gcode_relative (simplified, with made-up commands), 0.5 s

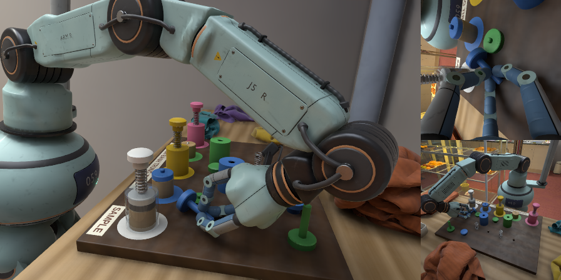R 381 -280 40, -61 51 -60, 46 -39 -80, 5, tips 0 -8 145, 11 5 146, -11 5 146. Base. Camera 368 -687 297, 3 95 -31, 100 -2 4

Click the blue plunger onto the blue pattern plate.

G91 G1 X-0.1 Y0.4 Z18.1 A-2.8 B-3.7 C0.1 S0.0
M100 (thumb) 0.0 -0.3 0.9
M100 (index) -1.2 0.0 -0.1
M100 (middle) 1.4 0.6 -1.2
